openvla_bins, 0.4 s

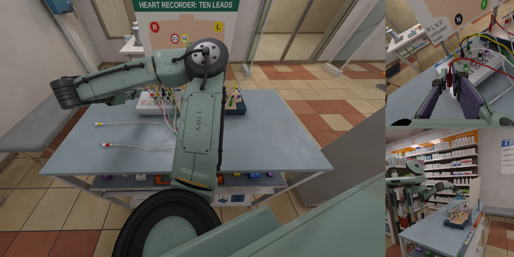R -254 -164 570, 28 -29 91, 82 57 -7, 10. Base. Camera 1344, 0 -64 -76

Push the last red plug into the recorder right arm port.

142 94 151 180 167 58 0 128 128 128
